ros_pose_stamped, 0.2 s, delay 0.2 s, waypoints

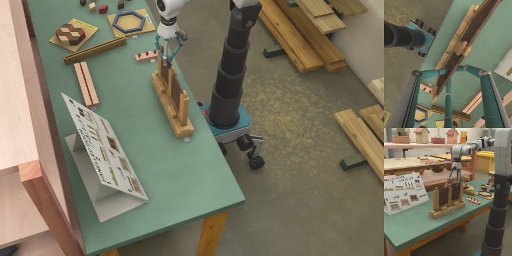R 373 74 221, 0 -2 -100, 100 0 0, 23, tips 0 -7 200, 19 13 200, -19 13 200. Base. Camera 785 1196 1374, -26 -53 -80, -93 37 6
pose: {position: {x: 0.3731, y: 0.0737, z: 0.2215}, orientation: {x: 0.705, y: 0.709, z: -0.007, w: 0.006}}
gripper: {position: 0.0230}
thumb: {thumb_x: 0.0000, thumb_y: -0.0075, thumb_z: 0.2000}
index: {index_x: 0.0190, index_y: 0.0131, index_z: 0.1996}
middle: {middle_x: -0.0193, middle_y: 0.0126, middle_z: 0.2000}
base: {forward: 0.0000, left: 0.0000, turn_left: 0.000}

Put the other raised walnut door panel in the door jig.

pose: {position: {x: 0.3731, y: 0.0743, z: 0.2073}, orientation: {x: 0.705, y: 0.709, z: -0.005, w: 0.006}}
gripper: {position: 0.0091}
thumb: {thumb_x: 0.0000, thumb_y: 0.0105, thumb_z: 0.1933}
index: {index_x: 0.0166, index_y: -0.0006, index_z: 0.1973}
middle: {middle_x: -0.0200, middle_y: 0.0007, middle_z: 0.1984}
base: {forward: 0.0001, left: -0.0004, turn_left: 0.000}
